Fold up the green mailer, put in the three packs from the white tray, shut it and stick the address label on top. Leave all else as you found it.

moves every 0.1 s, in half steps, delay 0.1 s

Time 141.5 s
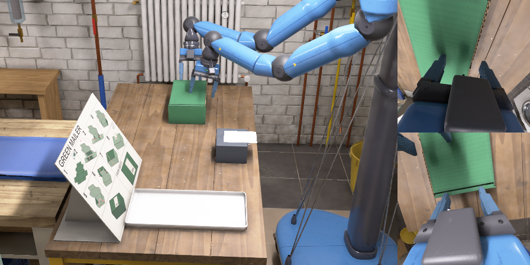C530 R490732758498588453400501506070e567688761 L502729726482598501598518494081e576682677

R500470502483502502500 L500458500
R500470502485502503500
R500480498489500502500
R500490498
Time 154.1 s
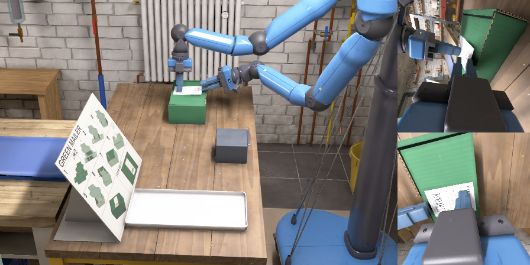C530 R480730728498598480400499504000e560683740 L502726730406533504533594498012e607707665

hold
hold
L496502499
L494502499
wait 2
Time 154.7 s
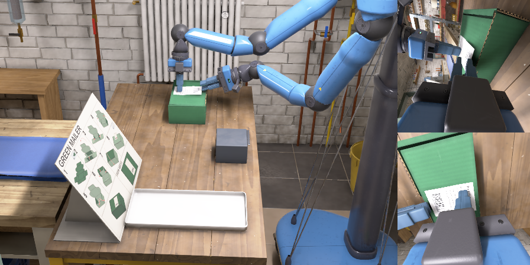C530 R480730728498598480400499504000e560683740 L501726730406533504533594498012e607707665

hold
L507500497500512500540
L519498488500524500540
L532492468500526498540
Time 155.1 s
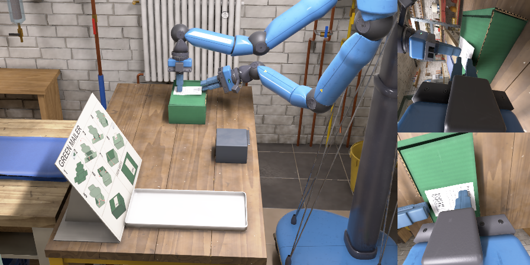C530 R480730728498598480400499504000e560683740 L504726729406533512533594495012e610710660

R502510500 L538480449501524496540
R502502500499500498500 L540468435498514489540
R508492500 L538462427498498483540
R539492499499500498500 L534460426497488479540
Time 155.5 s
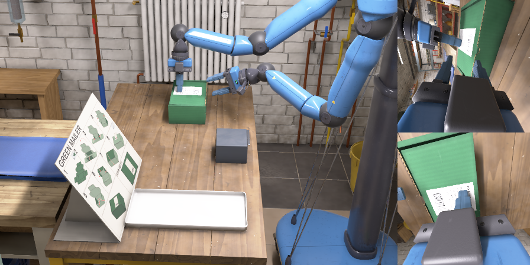C530 R480730727499598479400500504000e560684740 L512719715411540521540591492052e619715647

R566496499 L534458424497484477540
R549500499 L536456422495484476540
R519498498 L537456420495484476532
L532458423497482479500
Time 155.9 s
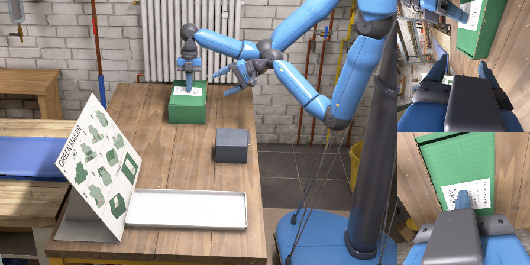C530 R490729727499598479400500504000e567692740 L521709698418556511556583494091e620715644

R498502500 L526464430497484479500
L516478457497490485500
L506490481497494493500
hold
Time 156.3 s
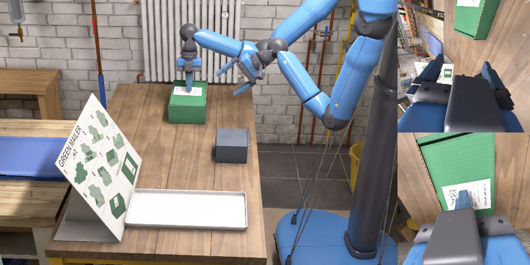C530 R489730727500598479400501504000e567691740 L525704688424564504564576497094e618715645

hold
L502500500500498500500
hold
hold
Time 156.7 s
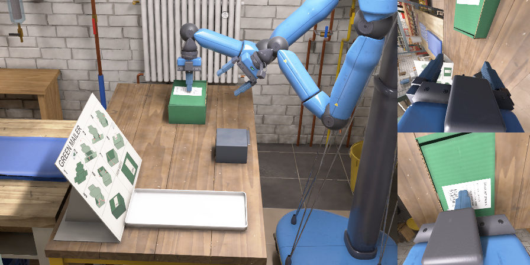C530 R490729727500598479400501504000e567691740 L525704688424564503564576498094e618715645

hold
L500500500
hold
R500500498 L502500499
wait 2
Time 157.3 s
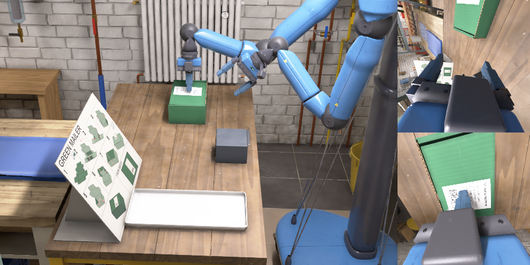C530 R490729727500598479400501504000e567691740 L525704688424564503564576498094e618715645

hold
R500504500
R498508501500500502500
R500512502 L500498500
R502510500
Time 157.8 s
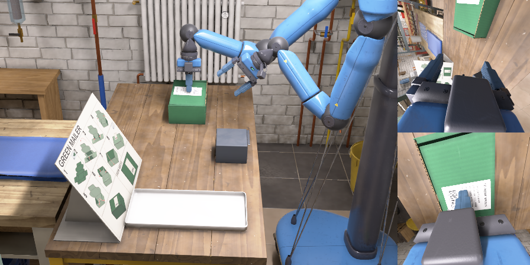C530 R489731727499598479400500504000e567692740 L525704688424564503564576498094e618715645

R502498500
R504486499498500500500
R516484500488500499500
R535492500475500500500
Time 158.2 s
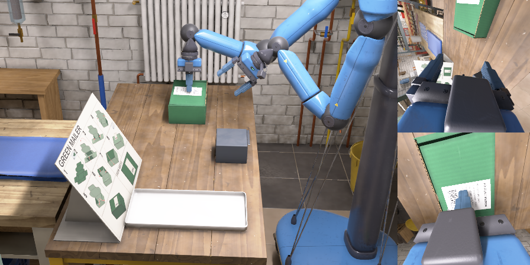C530 R490729727499598478400500504000e568692741 L525704688424565503564576498094e618715645

R543496502471500501500
R543496502475500500500
R525506500494500499500
R507518497516500500500
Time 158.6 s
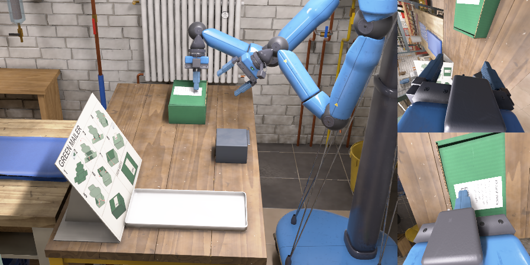C530 R499728728498592460400500504000e576699745 L525704688424564503564576498094e618715645

R499520496527500498500
R501516496527500498500
R500506498506500499500
R500496500482500500500
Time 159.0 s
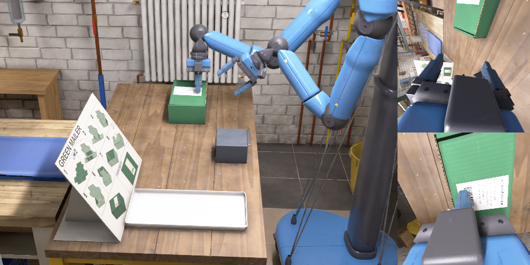C530 R499731727498597476400499504000e576699741 L525704688424564503564576498094e618715645

R499488504471500500500
R499482504471500501500
R500486500481500502500
R502494499
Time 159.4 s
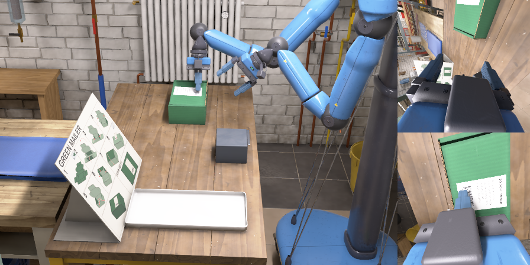C530 R499728727498591458400500504000e576699746 L525704688424565503565576498094e618715645

hold
hold
R506458518502500519540
R514422538504500538540
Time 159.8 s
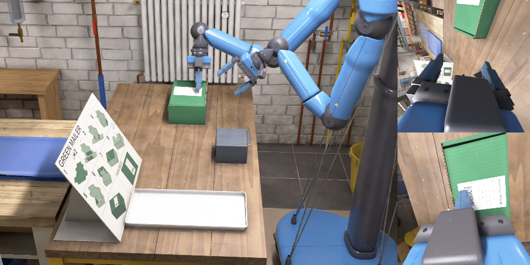C530 R499727727496590457400498504000e578700746 L525704688424565503564576498094e618715645

R524430557506502538540
R530454566507502530540
R529464570508502527540
R525468569508502527540
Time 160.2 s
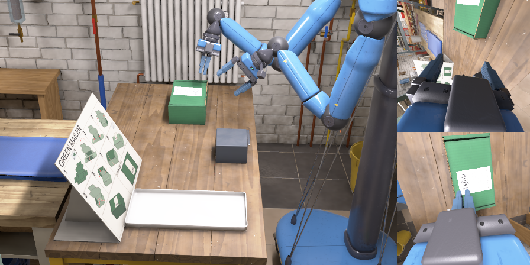C530 R504713740471588462404471505022e588706750 L525704688424564503564576498094e618715645

R525468571508502527540
R529466570509502525540
R529466568508502527536
R525470561508502528500
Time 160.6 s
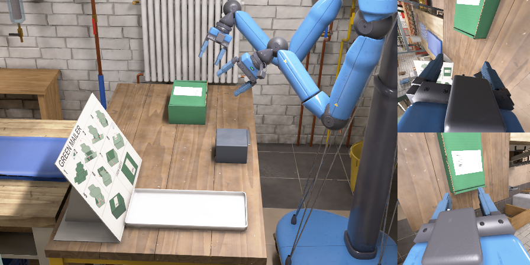C530 R510706756453582468412452504079e596709754 L525704688424565503565576498094e618715645

R516480539504502519500
R507490516502502509500
hold
R498500500500500500500
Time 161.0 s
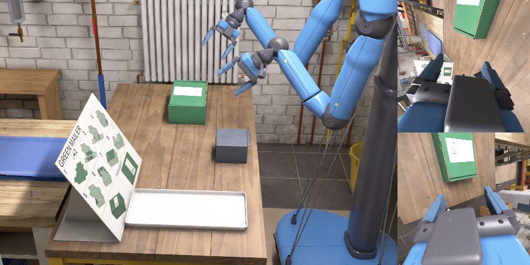C530 R514702763443577471419441503094e600711755 L525704688424564503564576498094e618715645

hold
hold
hold
hold
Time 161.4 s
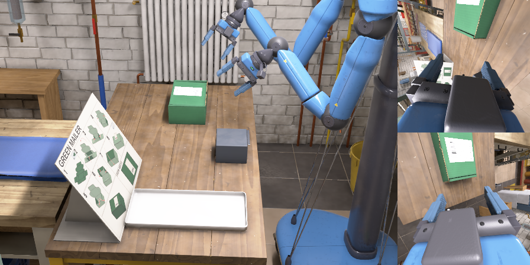C530 R513702763443577471419441503094e600711755 L525704688424565503564576498094e618715645

hold
hold
hold
hold
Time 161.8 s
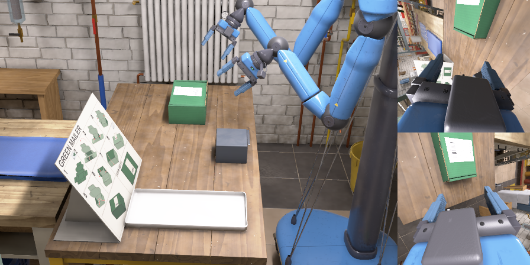C530 R513702763443577471419441503094e600711755 L525704688424565503564576498094e618715645

hold
hold
hold
hold
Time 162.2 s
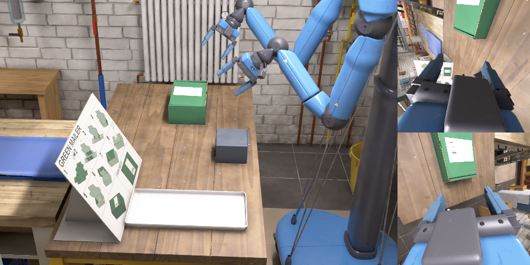C530 R513702763443577471419441503094e600711755 L525704688424564503564576498094e618715645

done
